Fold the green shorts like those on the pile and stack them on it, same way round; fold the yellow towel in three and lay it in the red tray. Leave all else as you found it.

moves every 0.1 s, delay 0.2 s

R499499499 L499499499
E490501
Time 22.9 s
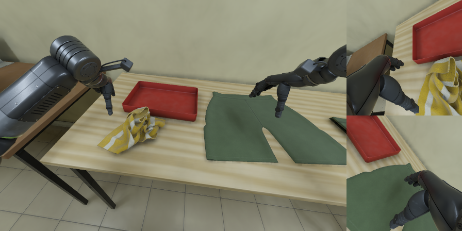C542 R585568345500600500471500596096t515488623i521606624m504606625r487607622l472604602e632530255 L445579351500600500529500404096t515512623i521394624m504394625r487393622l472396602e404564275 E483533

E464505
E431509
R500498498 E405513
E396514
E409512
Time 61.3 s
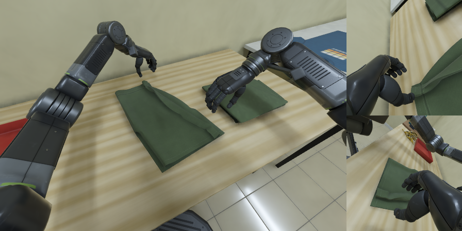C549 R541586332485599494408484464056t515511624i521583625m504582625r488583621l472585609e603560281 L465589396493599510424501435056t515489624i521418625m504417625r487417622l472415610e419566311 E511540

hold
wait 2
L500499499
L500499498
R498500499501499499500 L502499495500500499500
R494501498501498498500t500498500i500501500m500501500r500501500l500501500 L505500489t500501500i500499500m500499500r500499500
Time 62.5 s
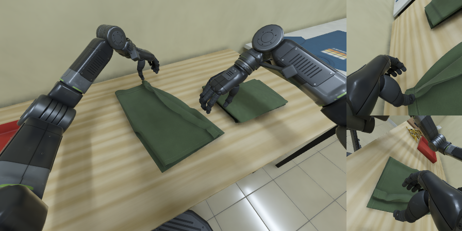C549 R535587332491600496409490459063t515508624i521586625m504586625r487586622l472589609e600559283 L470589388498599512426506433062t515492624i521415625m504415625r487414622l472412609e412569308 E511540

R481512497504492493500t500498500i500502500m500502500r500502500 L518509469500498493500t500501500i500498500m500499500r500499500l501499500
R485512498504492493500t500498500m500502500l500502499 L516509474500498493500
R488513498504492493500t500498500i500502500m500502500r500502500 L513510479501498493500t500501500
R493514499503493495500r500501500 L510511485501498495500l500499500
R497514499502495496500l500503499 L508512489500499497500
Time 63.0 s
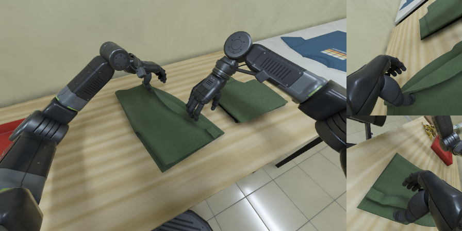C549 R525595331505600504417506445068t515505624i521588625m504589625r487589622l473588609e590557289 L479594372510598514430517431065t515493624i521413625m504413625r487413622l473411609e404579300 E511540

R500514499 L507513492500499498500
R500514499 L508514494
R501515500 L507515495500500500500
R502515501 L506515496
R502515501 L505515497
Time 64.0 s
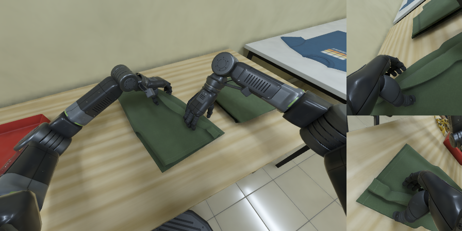C549 R525608332508600505420510441070t515505624i521589625m504589625r487590622l473590609e588564289 L485608369513598514432520430065t515493624i521413625m504413625r487413622l473410609e404586296 E511540

R500499499
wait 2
R502499499 L501499500
R504499500t500502500i500498500m500498500r500498500l499500500 L503499501l500501500
R506499502t500506500i499497500e501496500 L506499503
R507499503t500503500i500498500r500498500l500499500 L508498505i500501500
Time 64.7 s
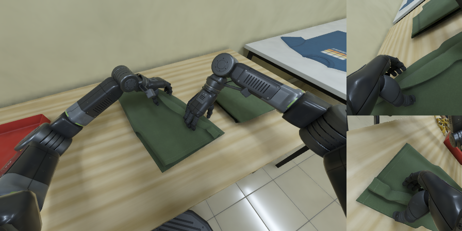C549 R525609333508600505420510441070t515505624i521589625m504589625r487590622l473590609e588564289 L485608369513598514432520430065t515493624i521413625m504413625r487413622l473410609e404586297 E511540

R509498504t500507500i500496500m500498500r500498500l500499500 L509498507
R511499504t501517499i500490500m500494500r500496500l500498500 L510498508t500499500r500502500l500501500
R511499504t500501500i500497500m500496500l499500499 L511498508m500501500r500501500l500501500
R511499504t501510499i500494500m500496500r500492500l499496499 L512498509m501500500
R511498505t500494500i500501500m500498500r500497500l499502499 L511499509m500501500
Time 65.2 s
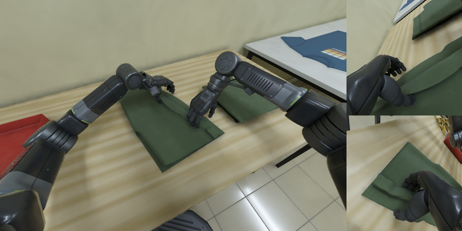C549 R529608335508600505420510441056t515513624i521583625m504586625r487586622l473584611e588563289 L488608372513598514432520430065t515493624i521414625m504413625r487413622l473411609e408586299 E511540

R511498505t500498500i500499500m500497500r500498500l500505498 L510499508i500501500r500501500l500501500
R510499504r500499500l500502499 L509498507t500495500i500503500m500502500r500505500l500505500
R508499503i500499500m500498500 L509498506t500499500i500501500m500501500r501500500l500499500
R506499502 L507498505r500499500l500498500
R504499501501500500500l500498500 L505498503
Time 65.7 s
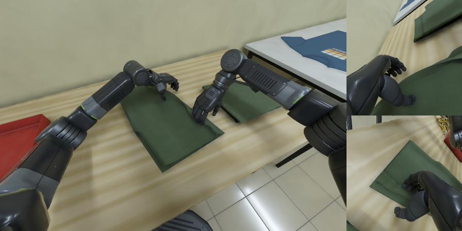C549 R534608337508600505420510441051t515514624i521580625m504581625r487581622l473586609e589562288 L493608377513598514432519430063t515492624i521415625m504414625r487415622l473414609e414586303 E511540

R502499500
hold
hold
R502499498r500499500l500499500
R504499497t500503500i500497500m500497500r500497500 L501499500
R508499496t500509499i500495499r500494500l500495500 L503499502
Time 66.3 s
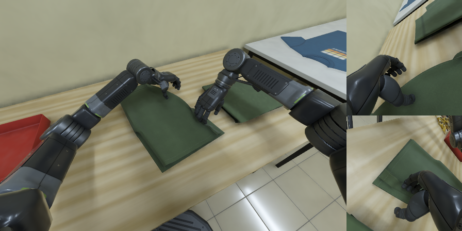C549 R536608339508599506420510441051t515514624i521579626m504580625r488580622l473582610e589562288 L495608379513598514432520430062t515491624i521415625m504415625r487414622l473412609e417586304 E511540

R511500495t500502500i500498500m500498500r500498500l500499500 L505498503
R513500494t500502500i500499500m500499500r500496500l500495500 L505498504
R514500494t501511498i500493499m500495499r500495500l500495500 L504497504
R514500495t500501500i500498500m500498500r500498500l500500499 L503497503
R513500496t500503500i500496500m500495500r500496500l500497500 L502497502
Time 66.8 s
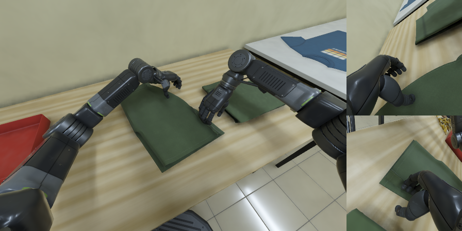C549 R540609337508599506420510441043t515519624i521576625m504577625r488575622l473577610e593563286 L497608380513598514432520430062t515491624i521415625m504415625r487414622l473412609e418585305 E511540

R512499497t499499502i500497501m500496501l500497500 L501497501
R511499497t499502501m500495500r500495500l500495500 L500496501
R510499499t500503500i500495500m500495500l500495500 L500496501
R509499500t500507498i500496499m500497499r500494500l500494500e502496499 L500495501
R508499502t502521494i500489497m500494498r500495500l500494500 L499495501
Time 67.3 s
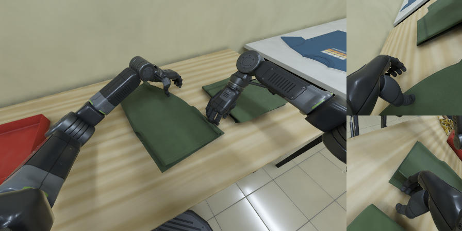C549 R546609336508599506420510441031t515524625i521569626m504570625r488569622l472572609e597563284 L497606382513598514432520430062t515491624i521415625m504415625r487414622l473412609e420584306 E511540

R506498502t500503500i500498500m500499500r500499500l500498500 L498494500
R505496503t501506499i500496500m500497500r500497500l500497500 L497492499
R504491504t500504499i500497500m500497500l500497500 L495488498
R504484505t500504499i500498499m500498499r500499500l500499500 L491482495
R503477506t499495501i500504500m500502500r500504500l500504500 L488478493
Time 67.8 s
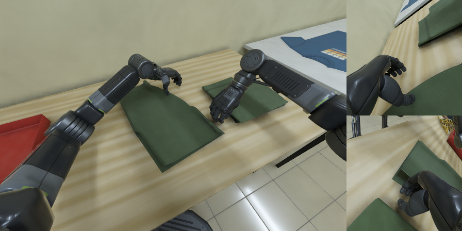C549 R550608337508600506419510442014t516535622i521562625m504565625r488564622l472566609e598562284 L496604382513598515432520430062t515491624i521415625m504415625r487414622l473412609e420583306 E511540

R502471507t499483503i500512501m500508501r500510500l500510500 L485472491
R502468507t499488503i500507502m500504502r500505500l500505500 L484470490e485486499
R501468507t500488502i500508501m500507501r500507500l500507500 L483470489
R500471506t500496500i500502500m500502500r500502500l500502500 L485474490
R500478504t500494500i500505500m500505500r500505500l500505500 L489480492
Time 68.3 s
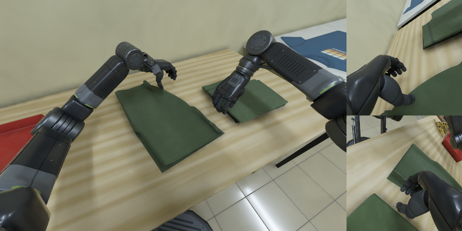C549 R551594341508600506420510441030t515525624i521570626m504570626r488570622l472572609e594555287 L489591378513598515432520430062t515491624i521415625m504415625r487414622l473412609e412577305 E511540

R500486502m500503500 L494487495
R501494501t500497500 L498493497
hold
L500498499
hold
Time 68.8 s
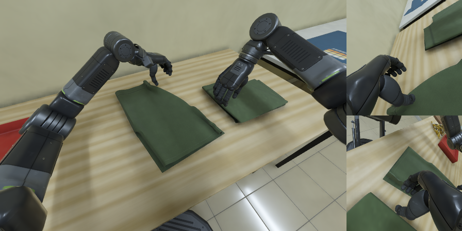C549 R551588343508600506420510441040t515519624i521574626m504574626r487575622l472577609e591551288 L486585376513598515432520430062t515491624i521415625m504415625r487414622l473412609e410575305 E511540

hold
Le505506501
Le513516501
Le520524501
Le524526500
Le527525500
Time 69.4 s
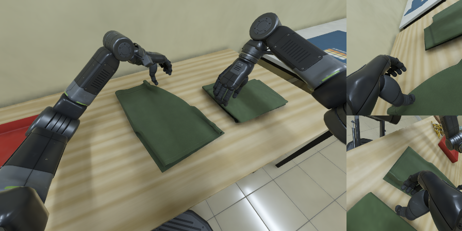C549 R551588343508599506420510441040t515519624i521574626m504575626r487575622l472577609e591551288 L486585376513598515432520430062t515491624i521415625m504415625r487414622l473412609e412578305 E511540

Le529523499
Le531522499
Le534520499
Le535518499
R500498499 Le536514498
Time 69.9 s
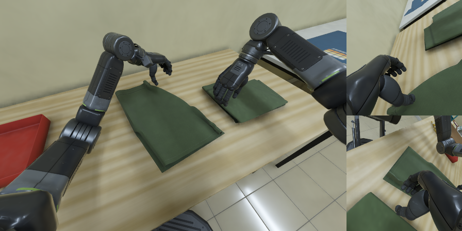C549 R551588343508599506420510441040t515519624i521574626m504575626r487575622l472577609e591551288 L485585376514598514432520430062t515491624i521415625m504415625r487414622l473412609e425590305 E511540

Le537512498
Le536509497
L497500502
L493500506
L483502514500501500500
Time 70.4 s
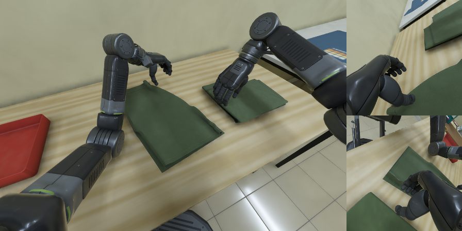C549 R551588343508599506420510441040t515519624i521574626m504575626r487575622l472577609e591551288 L485585376514598514432520430062t515491624i521415625m504415625r487414622l473412609e442597303 E511540

L475504522500502500500
L468506528500502500500
L466507530501502500500
L466509530501502500500
L470510527501502500500
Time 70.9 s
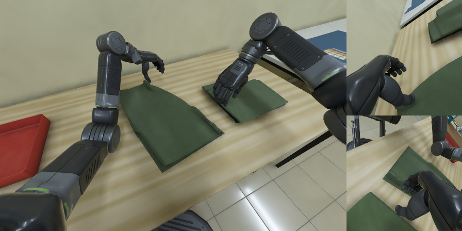C549 R551588343508599506420510441040t515519624i521574626m504575626r487575622l472577609e591551288 L475588386514598513430519431062t515491624i521415625m504415625r487414622l473412609e440594305 E511540

L475511522500502500500
L479511519500502500500
L484511514501502500500
L489512510501502500500
L494513505
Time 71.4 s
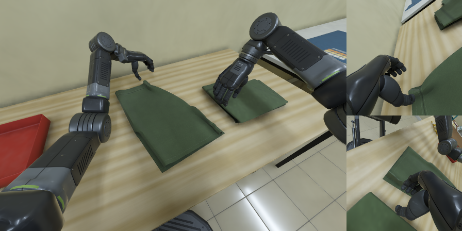C549 R551588343508599506420510441040t515519624i521574626m504575626r487575622l472577609e591551288 L460594399515598513427520435062t515491624i521415625m504415625r487414622l473412609e434584309 E511540

L498514503
L501516502
L503517503
L504516503
L504514502500501501500
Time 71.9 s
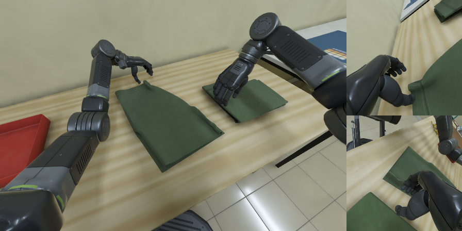C549 R551588343508599506420510441040t515519624i521574626m504575626r487575622l472577609e591551288 L459601402515598513426520435062t515491624i521415625m504415625r487414622l473412609e433584309 E511540

L503510501
L502506501
L502502501
L503500500
L505499501
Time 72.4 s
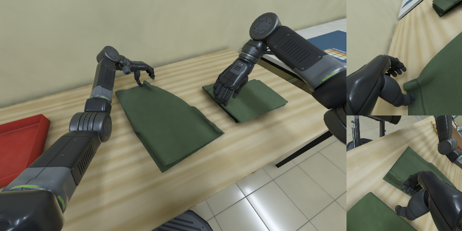C549 R551588343508599506420510441040t515519624i521574626m504575626r487575622l472577609e591551288 L460608403514598513426519436062t515492624i521415625m504415625r487414622l473412609e435585309 E511540

L508500503
L511499504
L512499505
L513499505
L513499506
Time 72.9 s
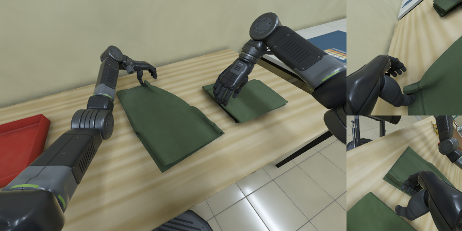C549 R551588343508599506420510441040t515519624i521574626m504575626r487575622l472577609e591551288 L463608405514598513426519436063t515493624i521415625m504415625r487414622l473412609e437582310 E511540

L513499507
L513500508t501498500
L514499509
L514499509
L513499508501499500500t500497500
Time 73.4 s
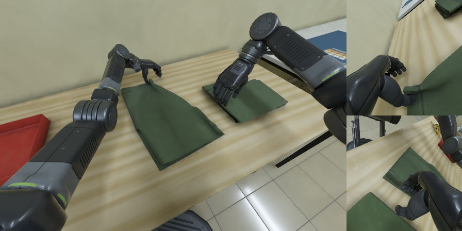C549 R551588343508599506420510441040t515519624i521574626m504575626r487575622l472577609e591551288 L470608410514598513425519436063t515493624i521415625m504415625r487414622l473412609e441576313 E511540

L513499503t500498500i500499500m500499500r500499500e511458506
L510498500500498500500e508487502
L509497496500497500500t500499500i500498500m500498500r500498500l500499500e505528496
L507492491499494501500e503555491
L508482486499491501500l500499500e502550489
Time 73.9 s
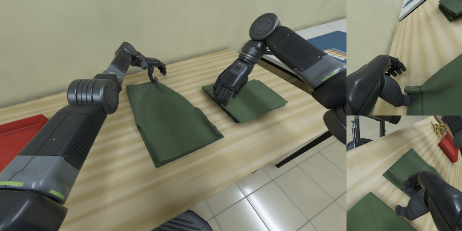C549 R551588343508599506420510441040t515519624i521574626m504575626r487575622l472577609e591551288 L476608413514598513427519435063t515492624i521414625m504414625r487414622l473412609e446559316 E511540

L509472481499489501500t500502500i500499500m500498500r500499500l500499500
L509464478499489501500m500499500
L508461476499490501500t500503500i500498500m500498500r500498500l500498500
L506463477499491501500i500499500m500499500r500499500l500499500
L504471482499494501500t500502500i500498500r500498500e496500500
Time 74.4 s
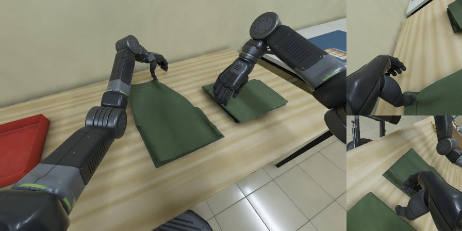C549 R551588343508599506420510441040t515519624i521574626m504575626r487575622l472577609e591551288 L479597405510599513438517423066t515493624i521413625m504412625r487412622l473410609e447581311 E511540

L503480488499496501500e493496502
L501489493499498500500l500499500
hold
hold
hold
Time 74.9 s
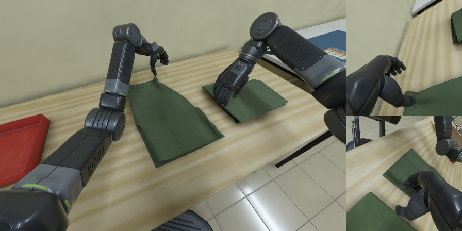C549 R551588343508600506420510441040t515519624i521574626m504575626r487575622l472577609e591551288 L481586399508599513445515418070t515495624i521411625m504411625r487410622l472408608e446583311 E511540

B500499502
B499494510
B497486523
B496478536
B495471548
B495465558
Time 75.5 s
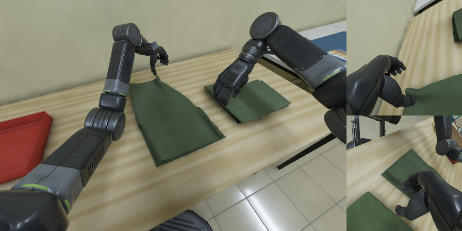C550 R551588343508599506420510441040t515519624i521574626m504575626r487575622l472577609e592551287 L481587399508599512445515418070t515495624i521411625m504411625r487410622l473410609e447583310 E511540

B494460566
B494456571
B494454574
B494455575
B494456574
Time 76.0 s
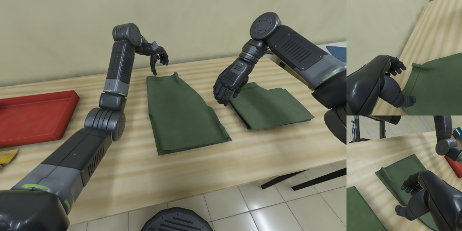C549 R551588343508599506420510441040t515519624i521574626m504575626r487575622l472577609e592551288 L481586399508599513445515418070t515495624i521411625m504411625r487410622l473410609e446583311 E511540

B494458569
B494463561
B495469552
B496475541
B497483528
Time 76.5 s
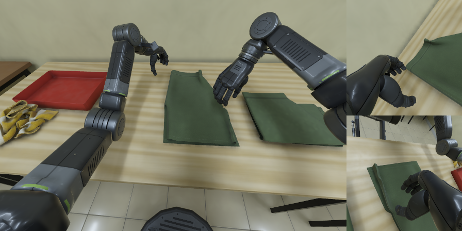C549 R551588343508600506420510441040t515519624i521574626m504575626r487575622l472577609e591551288 L481586399508599513445515418070t515495624i521411625m504411625r487410622l473410609e445583311 E511540

B498491515
hold
hold
hold
hold
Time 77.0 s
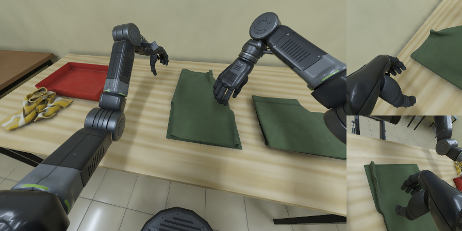C549 R551588343508600506420510441040t515519624i521574626m504575626r487575622l472577609e590551288 L481586399508599513445515418070t515495624i521411625m504411625r487410622l473410609e445583311 E511540

hold
E498500
E482496
E455490
E431484
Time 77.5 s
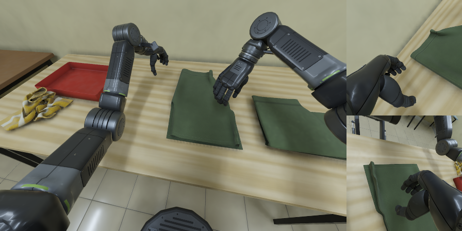C549 R551588343508599506420510441040t515519624i521574626m504575626r487575622l472577609e591551288 L481586399508599513445515418070t515495624i521411625m504411625r487410622l473410609e446583311 E511540

E425483
E442487
hold
hold
hold
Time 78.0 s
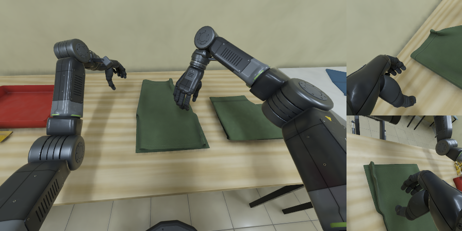C546 R515589352506599508440510420040t515519624i521574626m504575626r487575622l472577609e570552311 L432587385504599514471515405070t515495624i521411625m504411625r487410622l473410609e424584290 E494536

hold
hold
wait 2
Le493497499
Le483494496
Le476490494
